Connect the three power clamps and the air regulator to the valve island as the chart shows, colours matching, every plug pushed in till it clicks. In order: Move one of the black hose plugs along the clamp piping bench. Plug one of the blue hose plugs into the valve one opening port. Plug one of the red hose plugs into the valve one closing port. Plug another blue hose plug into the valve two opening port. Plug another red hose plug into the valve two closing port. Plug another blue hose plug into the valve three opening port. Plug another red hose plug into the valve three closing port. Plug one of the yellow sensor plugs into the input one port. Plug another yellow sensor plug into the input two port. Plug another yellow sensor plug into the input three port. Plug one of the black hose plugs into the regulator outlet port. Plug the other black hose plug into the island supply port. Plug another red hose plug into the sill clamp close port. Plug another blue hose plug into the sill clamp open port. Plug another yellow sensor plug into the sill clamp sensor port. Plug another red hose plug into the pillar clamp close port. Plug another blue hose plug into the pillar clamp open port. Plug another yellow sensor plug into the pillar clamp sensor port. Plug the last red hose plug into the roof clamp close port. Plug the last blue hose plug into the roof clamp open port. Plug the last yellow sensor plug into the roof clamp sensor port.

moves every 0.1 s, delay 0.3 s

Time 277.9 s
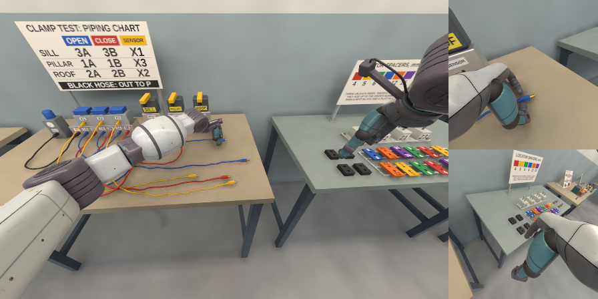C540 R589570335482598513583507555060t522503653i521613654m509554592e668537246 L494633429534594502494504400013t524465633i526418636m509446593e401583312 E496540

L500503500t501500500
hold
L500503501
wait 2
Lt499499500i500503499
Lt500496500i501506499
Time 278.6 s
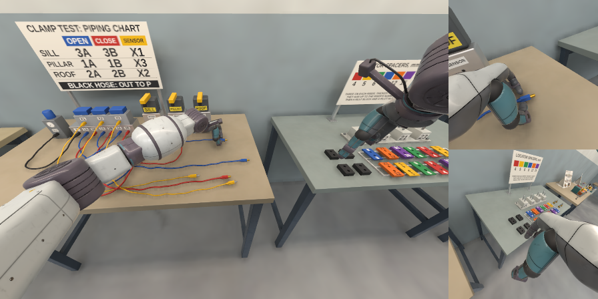C540 R589570335482598513583507555060t522503653i521613654m509554592e668538247 L494634429534594502494504400013t525465633i526418636m509446593e401583312 E496540

hold
Li501505500
Lt499498501i500504501
Li500504501
Lt499498501i500505500
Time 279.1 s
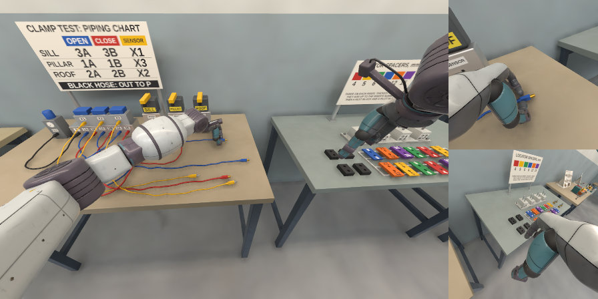C540 R589570335482598513583507555060t522503653i521613654m509554592e668538246 L494634429534594502494504400007t525462633i527423635m509446593e401583312 E496540

Lt499497500i501506499
Lt499501500i500501499
Lt500498499i501502498m500500499
L500501499t500497499i501503498m500500497
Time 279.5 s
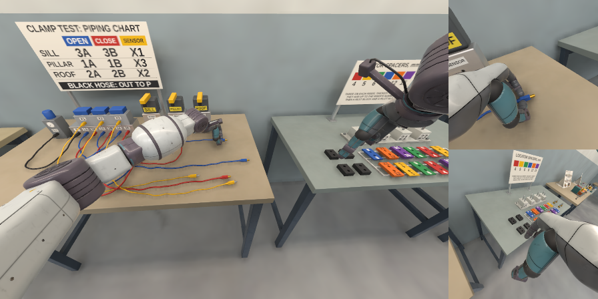C540 R589570335482598513583507555060t522503653i521613654m509554592e668538247 L494634429534594502494504400003t525460633i527428636m509446593e401583312 E496540

L499494496499499499500t500496499m500501496
L497485492499497499500m500500496
L492478484497492498500t500497499i500503499m500500497
L487476476495487497500t500496499i500504499m500500496
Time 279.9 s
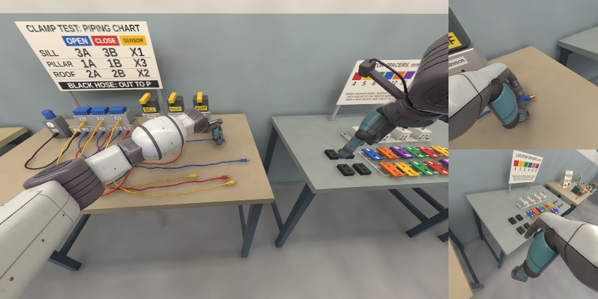C540 R589570335482598513583507555060t522503653i521613654m509554592e668537246 L494634429534594502494504400002t525460633i528429635m509446591e401583312 E496540

L482480473493483496500m500500496
L481485473493482495500m500500496e476497487
L480490474493482495500t501495498i501505498m500500496
L479492476492483496500t501494497i501506497m500500496
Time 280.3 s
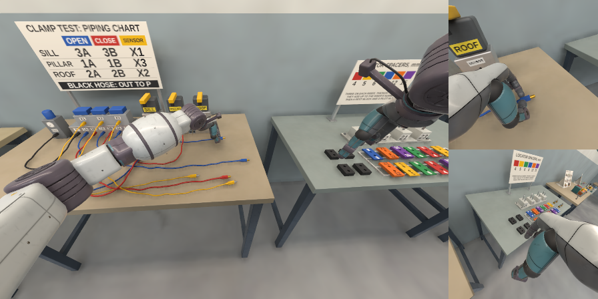C540 R589570335482598513583507555060t522503653i521613654m509554592e668537246 L490625421537593502508499400000t525459633i527430635m509446586e394582309 E496540

L478494478492483496500
L478495480492482495500t500492497i501508496m500499498
L476497482492482495500m500498498
L475497484492482496500
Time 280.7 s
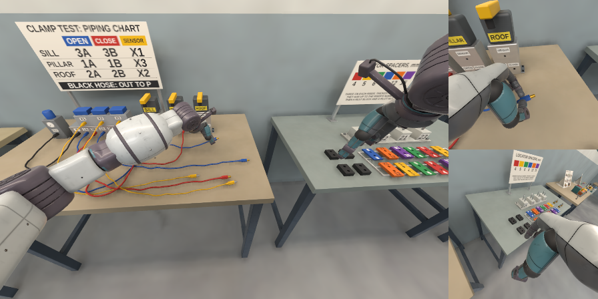C540 R589570335482598513583507555060t522503653i521613654m509554592e668538246 L482621411543590504533488406000t525458633i527430636m509446581e385582304 E496540

L474497487492482496500e488497492
L475498490493482496500e489497493
L473498493493482496500e490498493
L473500495492482496500e493500494
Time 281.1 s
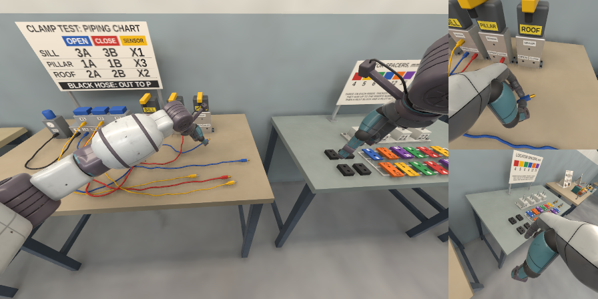C540 R589570335482598513583507555060t522503653i521613654m509554592e668538246 L473619404549587507554476420000t525458633i527430636m509444579e379584299 E496540

L472500499492482496500e494499495
L472500501492482496500
L472501503493482496500t501494497
L472501504493482496500t500494498i501507497
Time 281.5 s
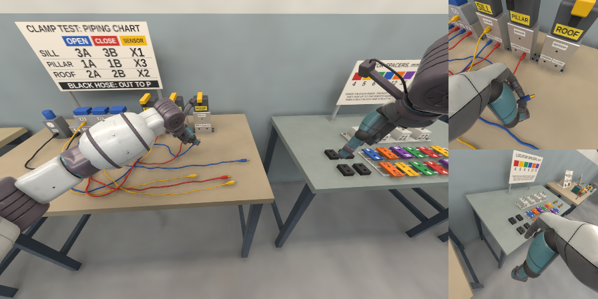C540 R589570335482598513583507555060t522503653i521613654m509554592e668538246 L461618401552585512571465439000t525458633i527430636m509444579e374583295 E496540

L471502506493482496500i502507496
L471502508493482495500
L471505510493483495500t501493497e500497502
L471507513493483496500i501508496
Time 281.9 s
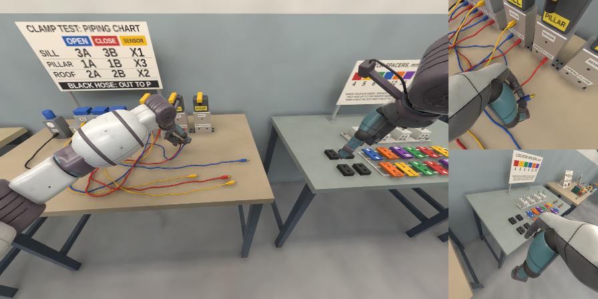C540 R589570335482598513583507555060t522503653i521613654m509554592e668538246 L450618403554582518581455463000t525458633i527431636m509444579e373584294 E496540

L472510518493482496500t501492496i501508495
L474513523494483496500
L481515529495487497500
L488513534497492499500
